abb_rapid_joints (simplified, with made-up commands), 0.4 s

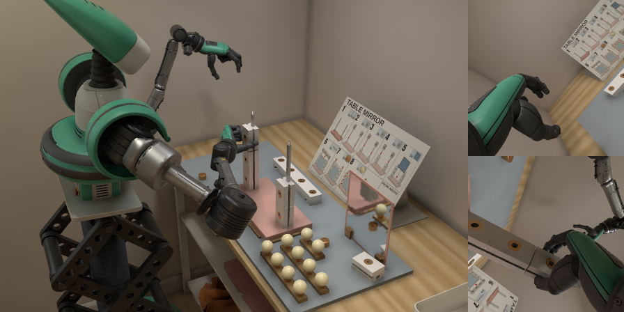R joints 59 52 -84 127 -21 -25 -1, 471 23 217, 96 22 -18, -23 97 1, 44, tips 14 17 124, 23 76 125, 6 75 125, -10 43 56, -22 42 51. L joints 38 20 14 120 36 -100 -16, 526 302 345, 35 1 -94, -89 33 -32, 64, tips 15 -7 124, 24 -86 125, 6 -87 125, -10 -40 66, -22 -39 59. Torso joints 265. Base. Camera -197 -1363 1026, 35 80 -49, 91 -42 -2
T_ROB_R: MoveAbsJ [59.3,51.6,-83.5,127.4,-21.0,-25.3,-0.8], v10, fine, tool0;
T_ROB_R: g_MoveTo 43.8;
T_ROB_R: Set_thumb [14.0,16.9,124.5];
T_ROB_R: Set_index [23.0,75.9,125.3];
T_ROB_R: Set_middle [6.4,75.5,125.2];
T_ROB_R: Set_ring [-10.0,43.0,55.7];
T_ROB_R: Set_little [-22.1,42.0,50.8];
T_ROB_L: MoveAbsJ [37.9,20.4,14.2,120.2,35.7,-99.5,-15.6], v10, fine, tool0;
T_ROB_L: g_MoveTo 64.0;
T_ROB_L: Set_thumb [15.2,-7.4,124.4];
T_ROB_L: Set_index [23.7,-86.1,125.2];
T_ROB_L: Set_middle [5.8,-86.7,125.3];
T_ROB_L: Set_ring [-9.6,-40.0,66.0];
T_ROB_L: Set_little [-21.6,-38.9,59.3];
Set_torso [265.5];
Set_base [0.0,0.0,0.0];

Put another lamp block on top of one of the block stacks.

T_ROB_R: MoveAbsJ [58.8,51.4,-83.4,127.0,-21.5,-25.0,-0.7], v10, fine, tool0;
T_ROB_R: g_MoveTo 45.2;
T_ROB_R: Set_thumb [13.8,15.4,124.5];
T_ROB_R: Set_index [22.8,77.0,125.3];
T_ROB_R: Set_middle [6.3,76.6,125.2];
T_ROB_R: Set_ring [-10.2,42.3,56.2];
T_ROB_R: Set_little [-21.6,41.5,50.9];
T_ROB_L: g_MoveTo 64.1;
T_ROB_L: Set_thumb [15.3,-7.5,124.4];
T_ROB_L: Set_index [23.6,-86.5,125.2];
T_ROB_L: Set_middle [5.8,-86.8,125.3];
T_ROB_L: Set_ring [-9.7,-40.3,65.9];
T_ROB_L: Set_little [-21.4,-38.8,59.1];
Set_base [0.0,-0.1,0.0];
